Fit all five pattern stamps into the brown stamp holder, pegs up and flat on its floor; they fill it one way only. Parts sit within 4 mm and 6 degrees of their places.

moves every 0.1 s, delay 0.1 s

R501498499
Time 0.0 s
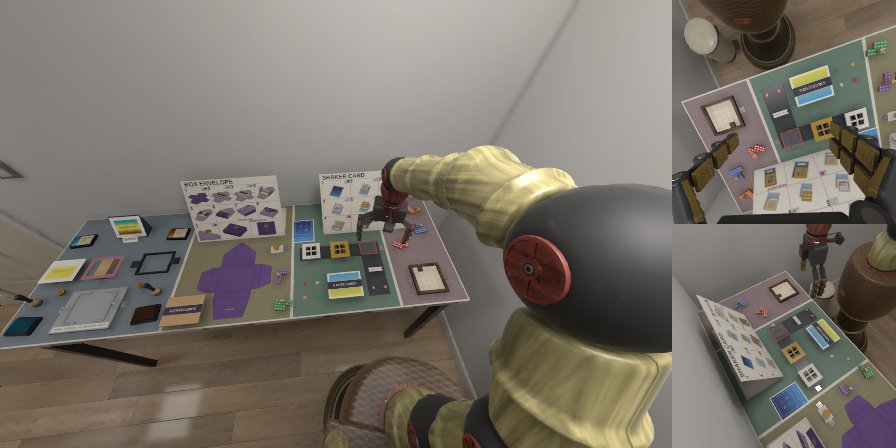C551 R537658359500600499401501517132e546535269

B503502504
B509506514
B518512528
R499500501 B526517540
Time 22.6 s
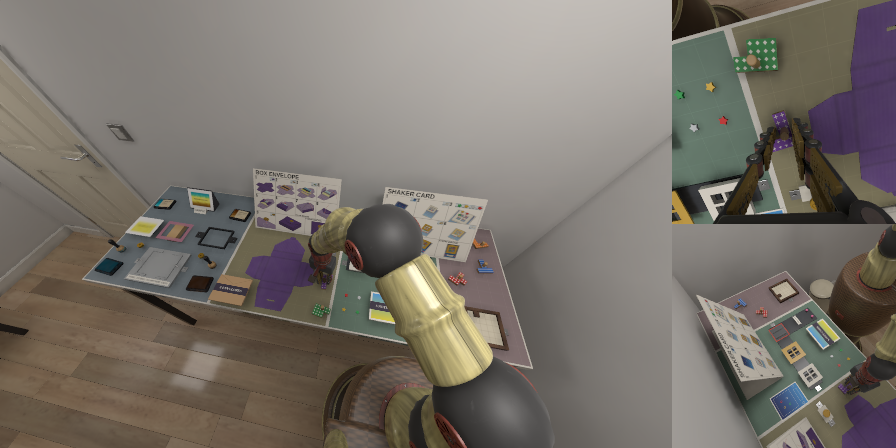C551 R487723351500600500406500535026e517568296

hold
R500498499500500500474
hold
hold
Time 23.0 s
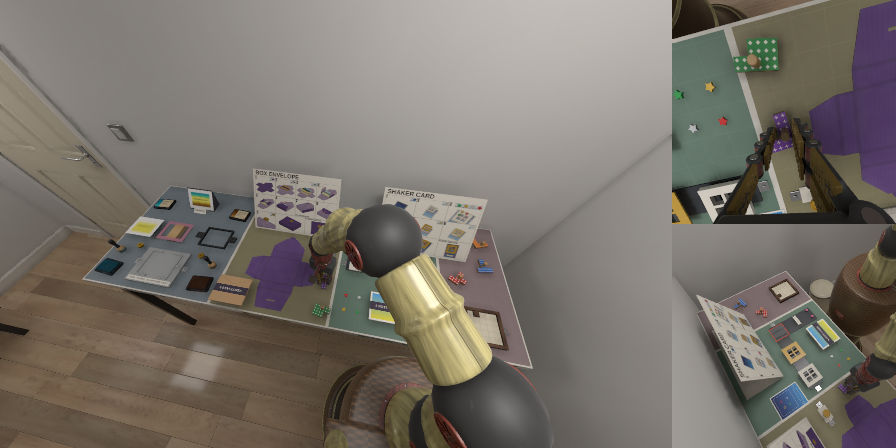C551 R487723351500600500406500535026e517569296

R501499499
hold
hold
R501498499
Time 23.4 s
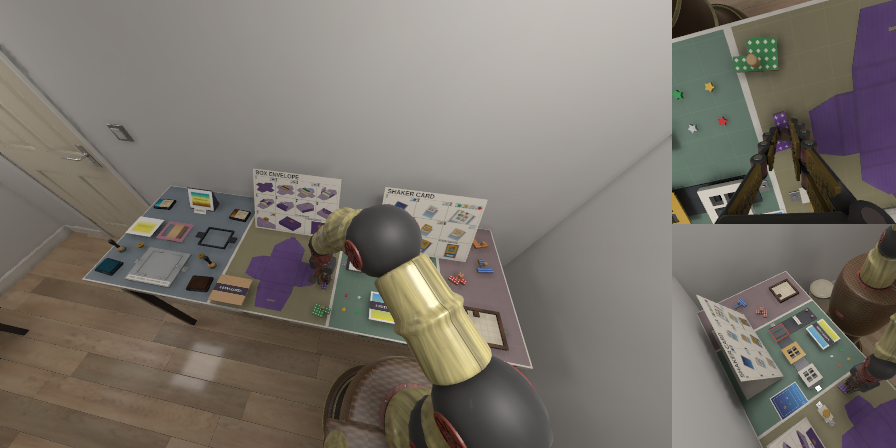C551 R487724351500600500406500535015e517569296

hold
hold
hold
R501496499
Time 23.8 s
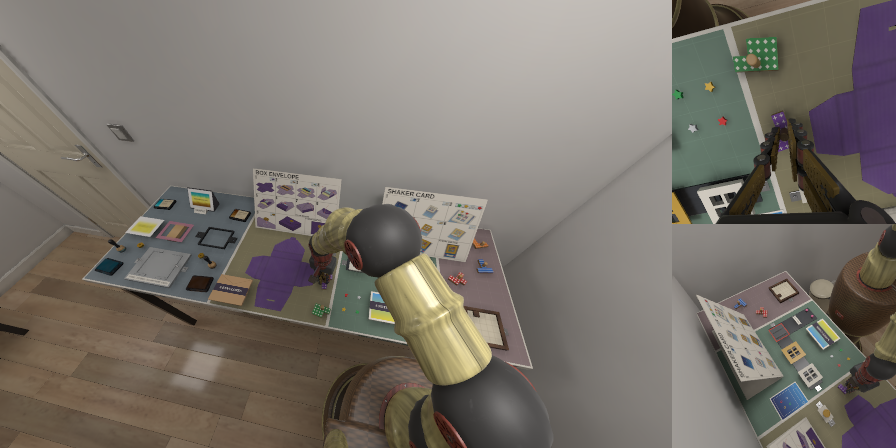C551 R487723351500600500406500535012e517569296

R501488499
R501478499
R501466499
R501462498
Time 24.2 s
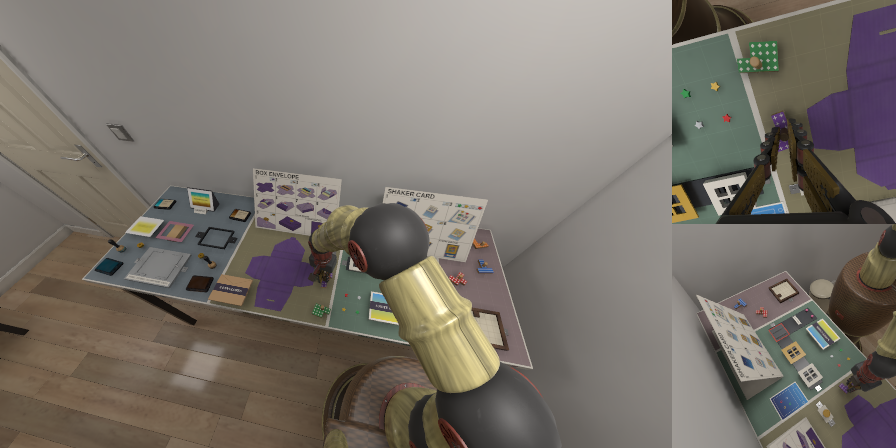C551 R487718351500600500406500535012e518566294

R500473499
R500489499
hold
hold
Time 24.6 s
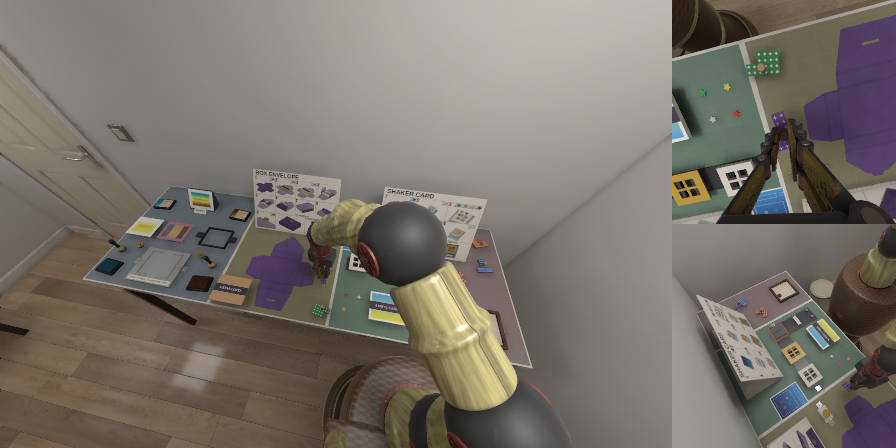C551 R486709351500600500406500535012e520561290

hold
hold
R502498498
R502498498
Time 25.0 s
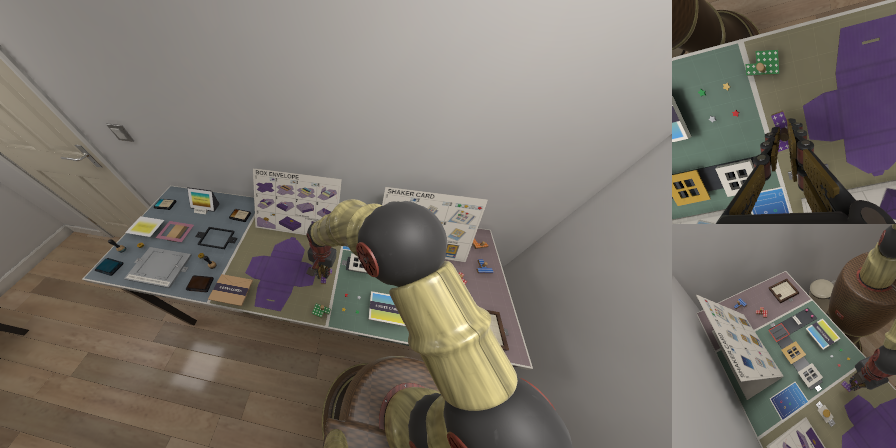C551 R487709351500600500406500535012e520561290

hold
hold
R506481497500509500500
R513464495500519500500
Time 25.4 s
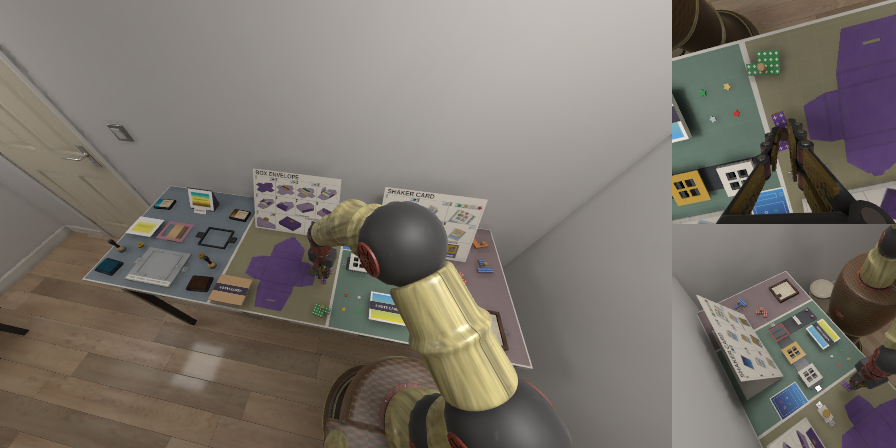C551 R487709351500600500407500536012e521561290

R529457491500525500500
R544464486499528500500
R555476484499530500500
R559487483499531499500e527489479
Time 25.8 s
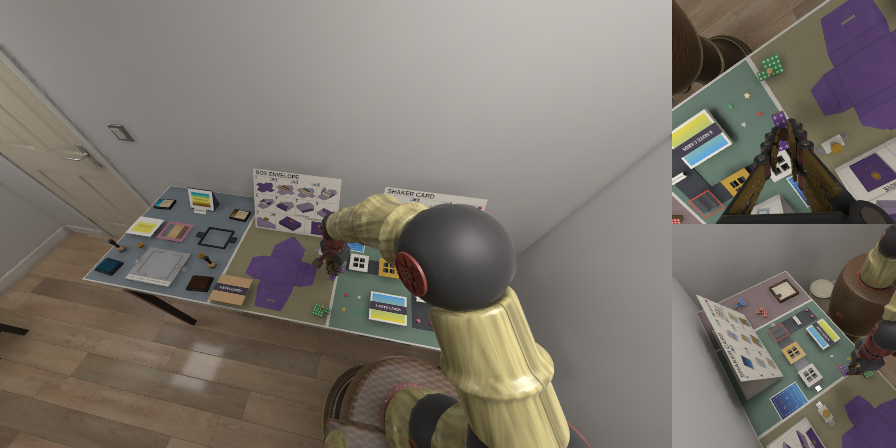C551 R503693347499600500430499571012e533549278

R561495483500531499500e524493482
R561497483500531499500e523494484
R562498482500531499500e521494486
R563500481499530499500e519496487
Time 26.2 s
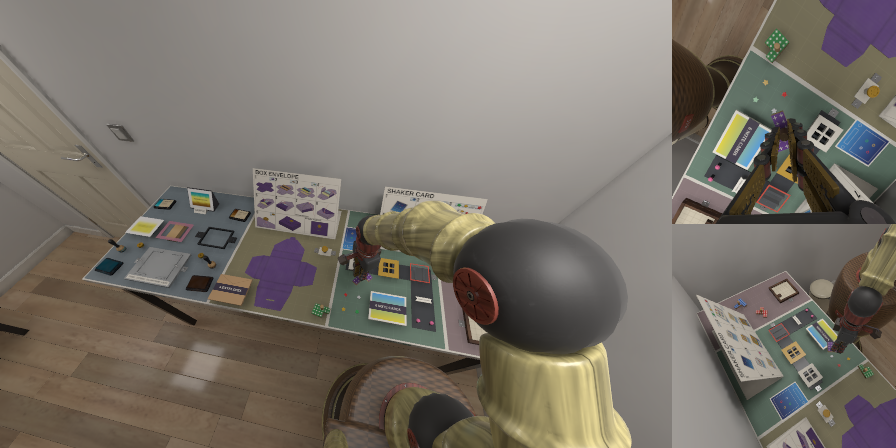C551 R528691340499600500468499595012e543546269

R562499481499530499500e518497488
R562499482499531498500e516497489
R562499482500531498500e515498490
R562500481500530498500e515499492
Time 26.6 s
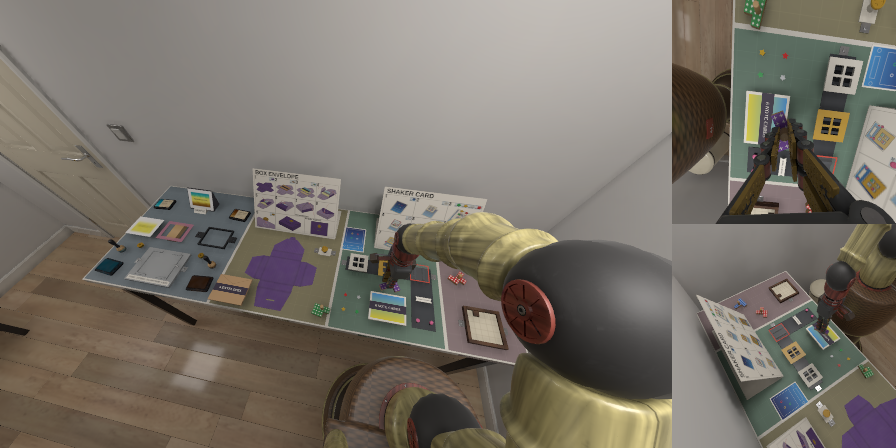C551 R550691334499600500506500600012e548544264

R563499481500530499500e515499494
R563499482499531499500e515500497
R563499482499531499500e515501499
R563500482499531498500e516502501
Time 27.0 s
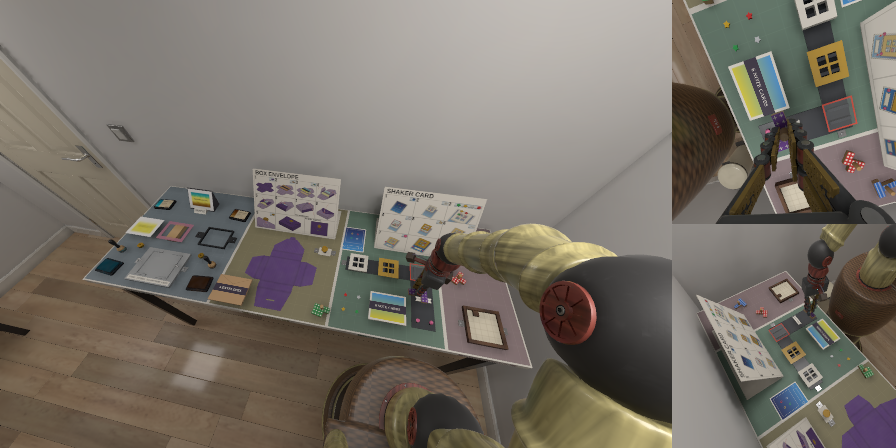C551 R578692326498600500553501585012e556544260

R563499482499531498500e517502503
R562499482499530498500e519503504
R562499481499530499500e521504505
R562499481500531499500
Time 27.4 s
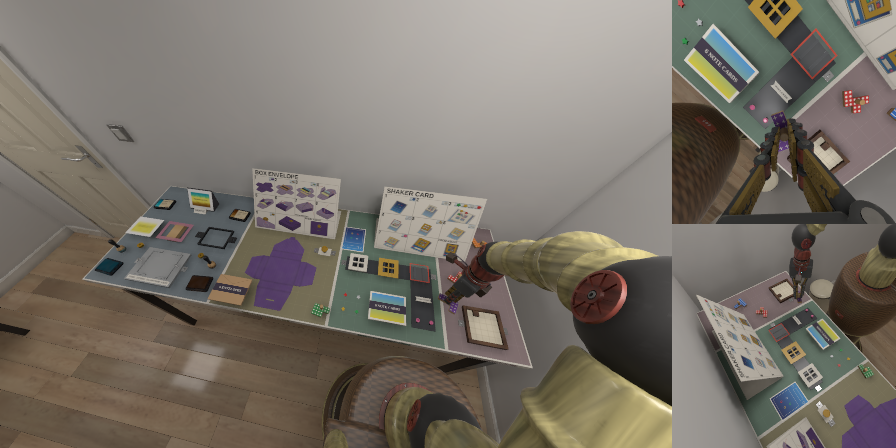C551 R600691320499600500581501559012e562544261

R562499481500531498500
R562499482499530498500
R562502482499530499500
R561507483499531499500
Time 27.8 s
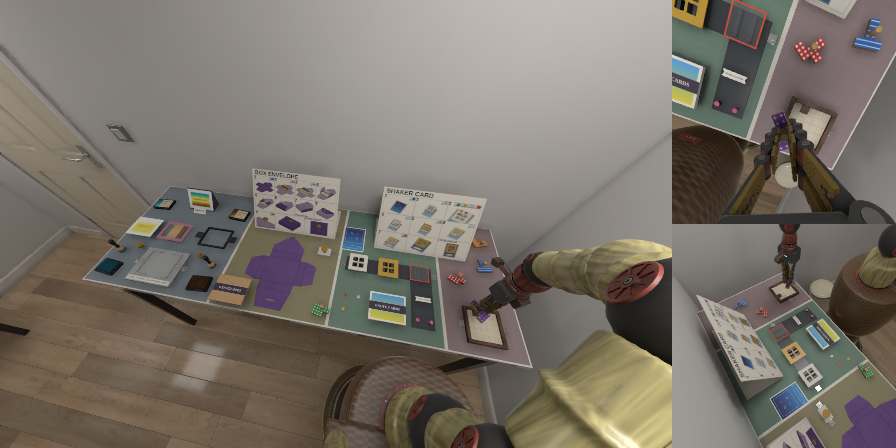C551 R625691313499600500598501519012e572546262

R556518484499530499500
R549527485499529498500
R536535488500526498500
R522537493500523498500
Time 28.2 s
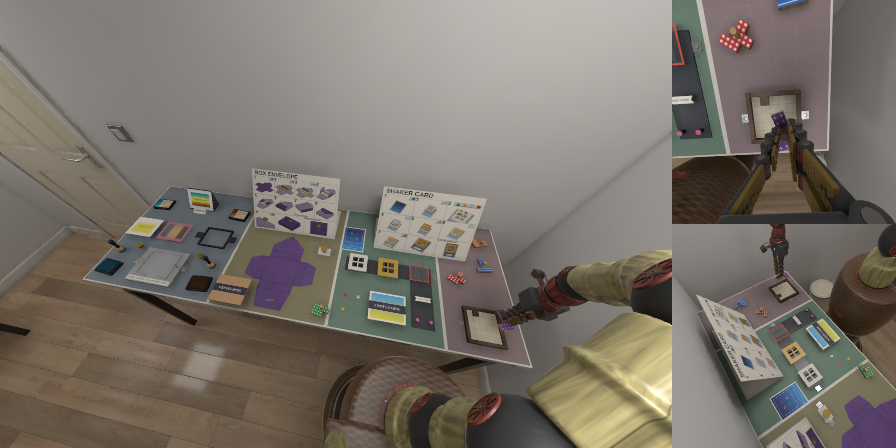C551 R647700307499600500597501476012e587553266

R510534496500519499500
R504527498500514499500
R501517499500508499500
R499509499
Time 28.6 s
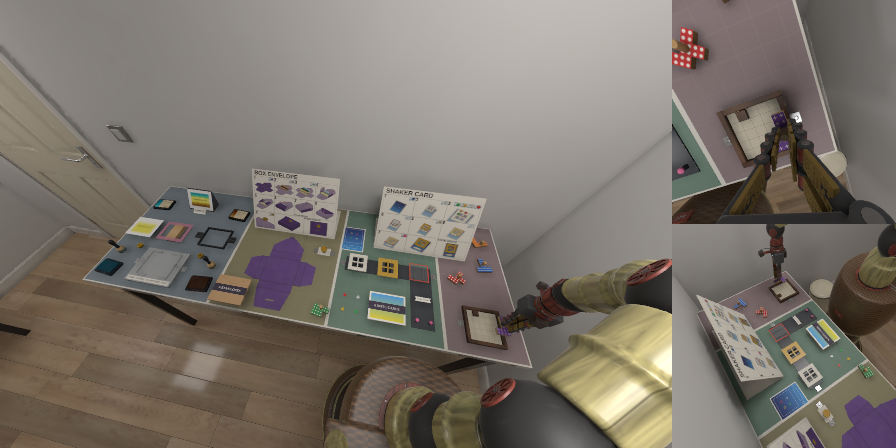C551 R651714306499600500588500453012e597562271

R499502500
hold
R499499500
hold
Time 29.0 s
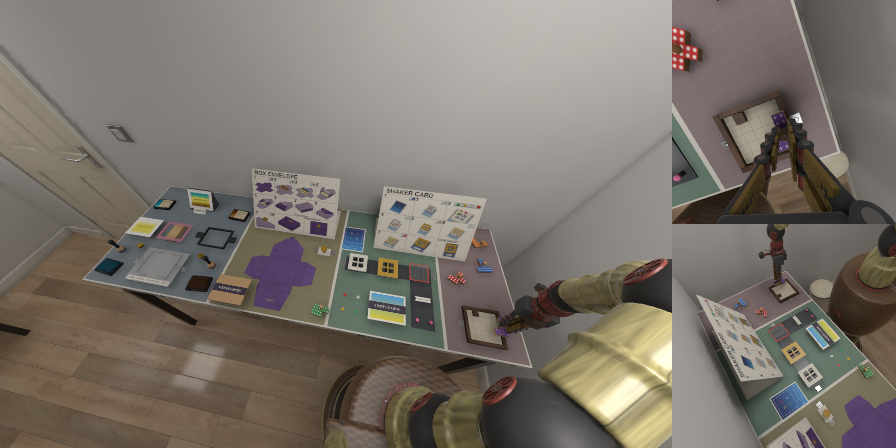C551 R651715306500600500588500453012e598562271

R499499499
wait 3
R498498500
R497499500
R497499500
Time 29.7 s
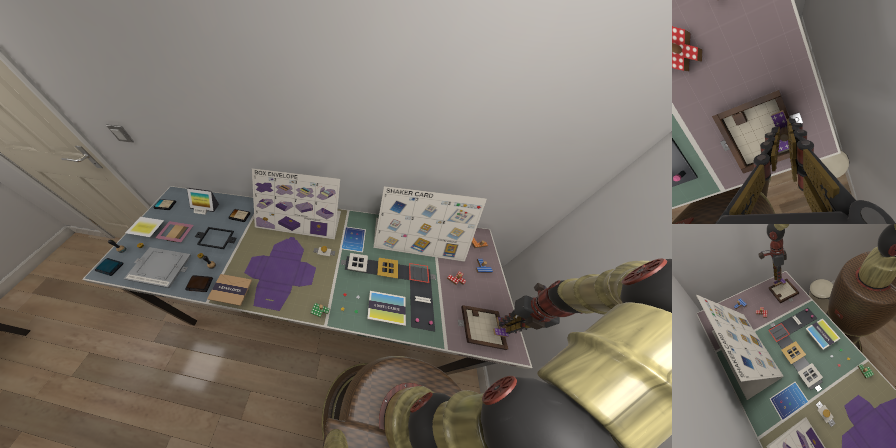C551 R651716306500600500588500453012e598563271

hold
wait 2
R497498499
R495499499
R494500499
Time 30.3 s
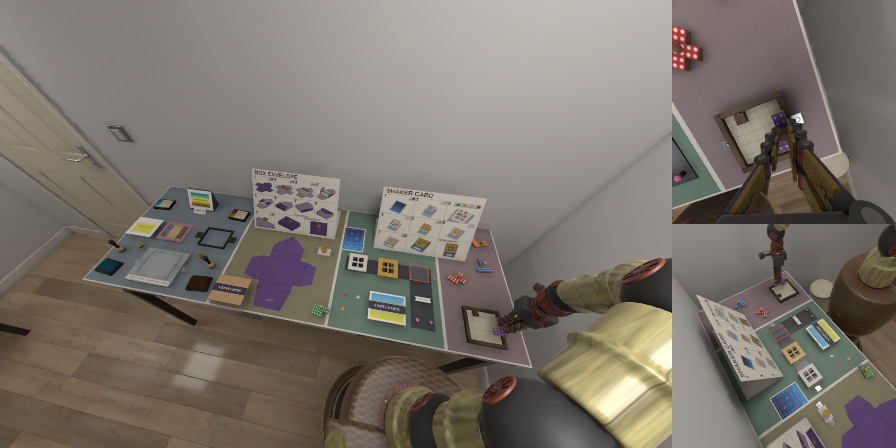C551 R650716306500600500588500453012e598562271

R496500499
R498500499501501500500
R499501499
R499502499
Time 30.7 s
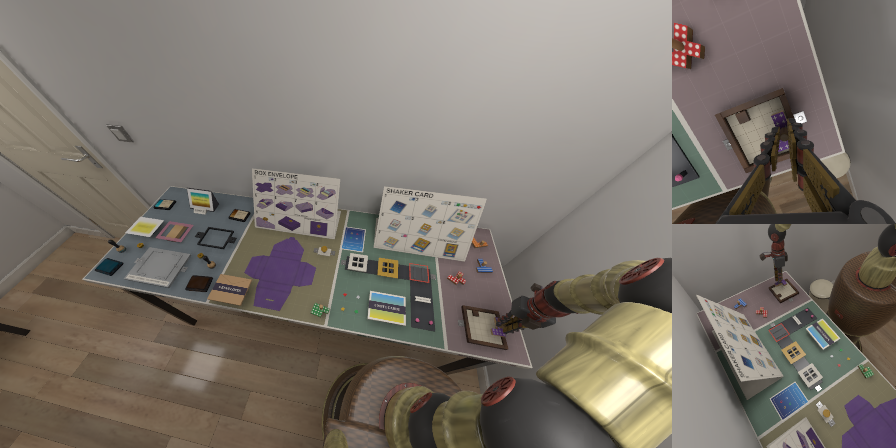C551 R649716306500600500588500452012e597562271

R499501499
R499501499
R499501499
R499502499
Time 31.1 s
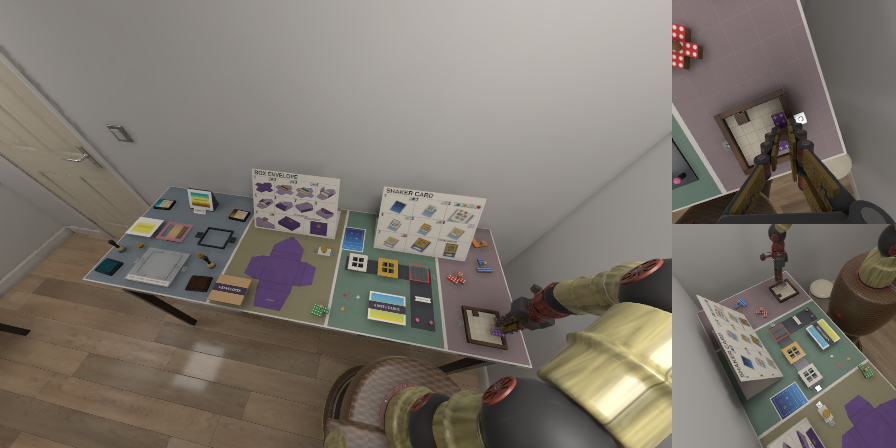C551 R649718306500600500588501452012e598563272

R499502499
R498503499
R499503499
R499502500
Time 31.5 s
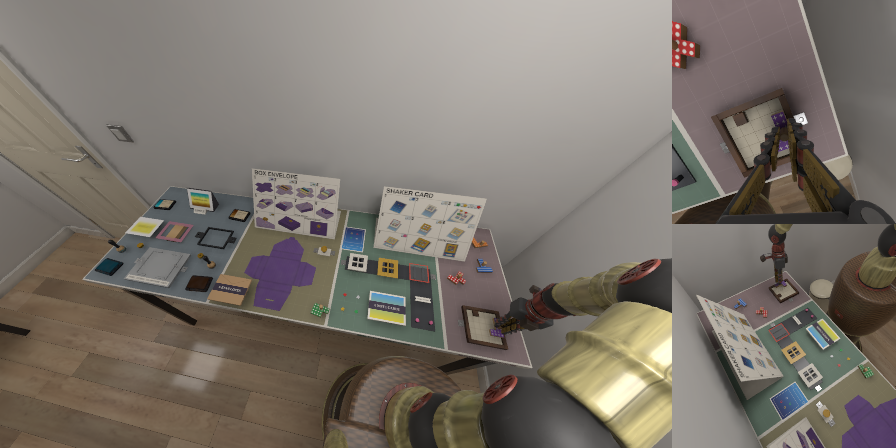C551 R649719306500600500588501452012e599564272

R499501500
R498501499
hold
R499500499
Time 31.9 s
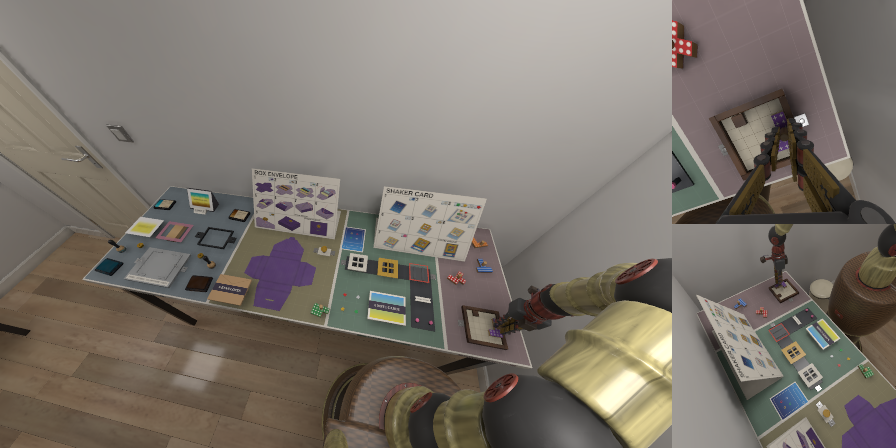C551 R649721306500600500588500452012e599565273

R499500499
R499500499
R499498499
hold
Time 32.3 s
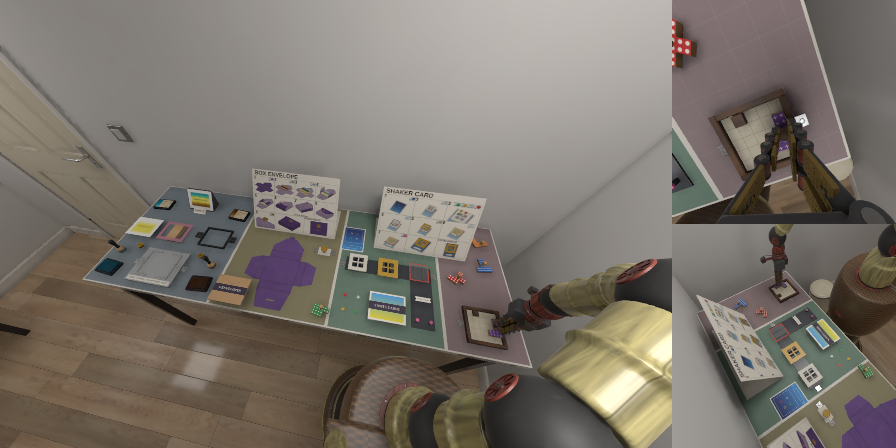C551 R649721306500600500588500452012e600565273

hold
hold
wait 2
R499498499500499499500
R499498499500499499510
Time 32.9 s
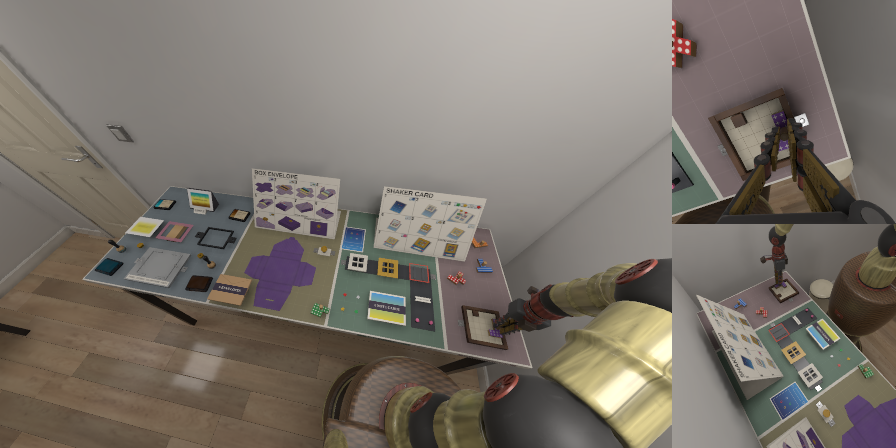C551 R649721306500600500588501452011e600565273

R499498499500499500508
hold
hold
hold
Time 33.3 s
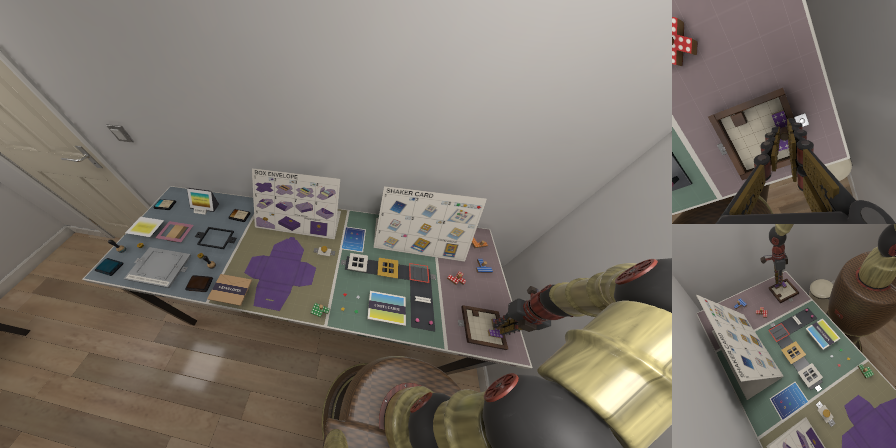C551 R649721306500600500588500453011e600565273

hold
hold
hold
R499496499
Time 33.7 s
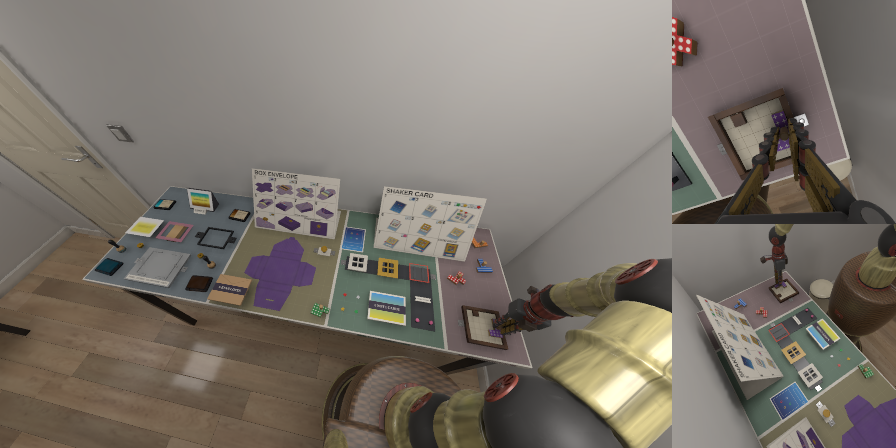C551 R649721306500600500588500453019e600565273

R499482500500499500500
R500467504500498500516
R504462521500494499500
R508469539500490500500
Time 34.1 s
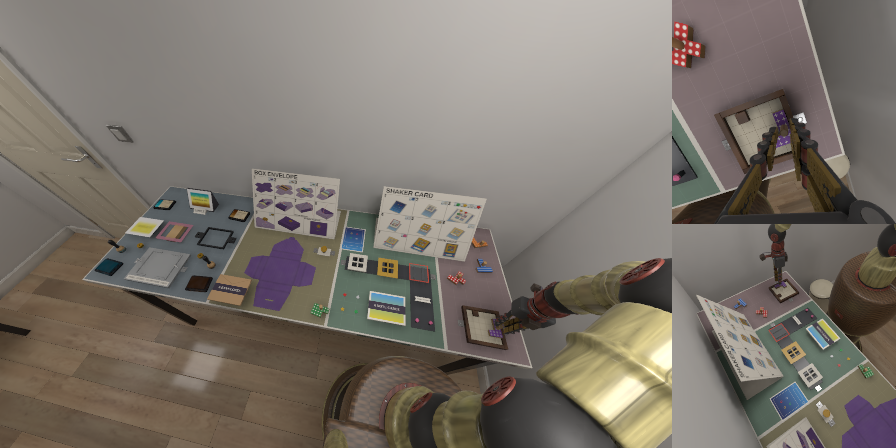C551 R649715307500600500589500454020e596562271

R512481553499488500500
R513491558500488500500
R513496558500488500500
R513497557501488500500
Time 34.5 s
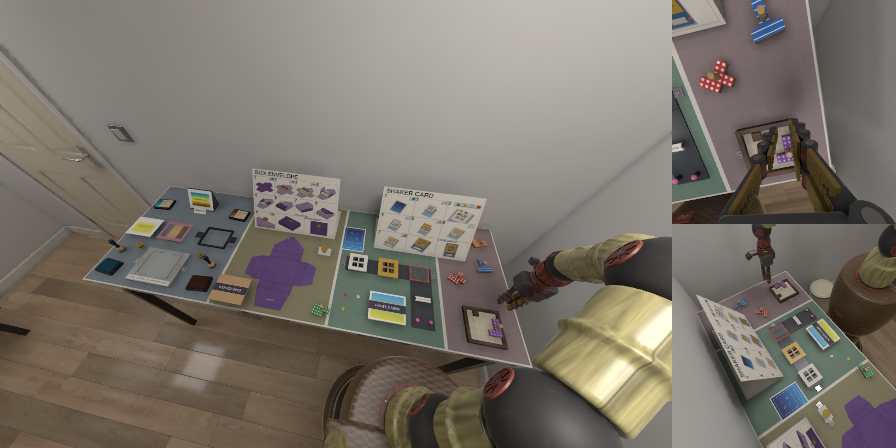C551 R654706327500600499595500469020e597562279

R512497556501488500500
R512497557501488500500
R513497557501488500500
R513498558502488500500
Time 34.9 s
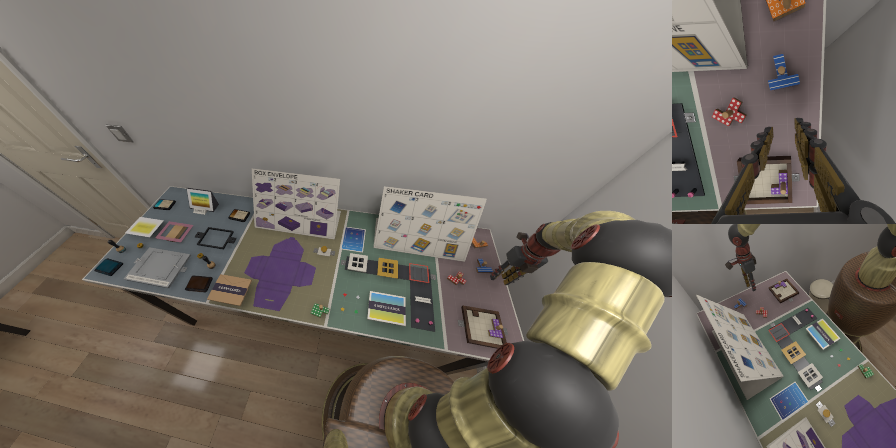C551 R659706350500600499599500486036e601571292

R512499557502488499500
R512499557501489499500
R512499556501489499500
R512501555501489500500
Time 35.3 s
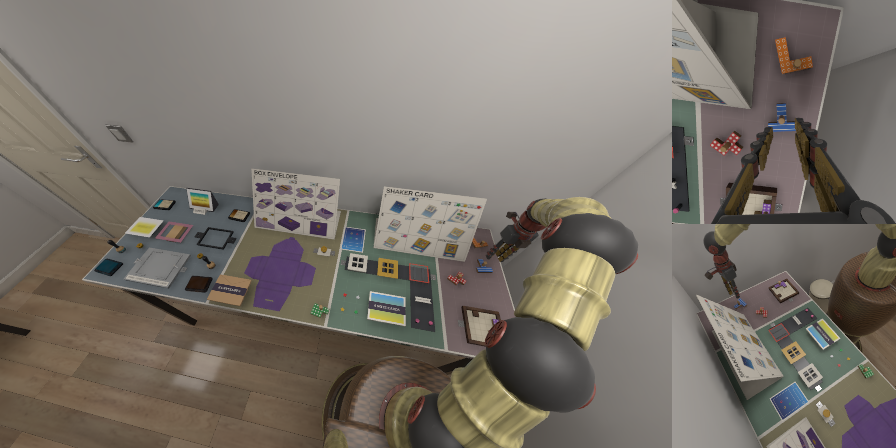C551 R665706378500600499600500505036e606588309

R511505549501489500500
R509510541501490499500
R506514529502492499500
R504515517502495499500
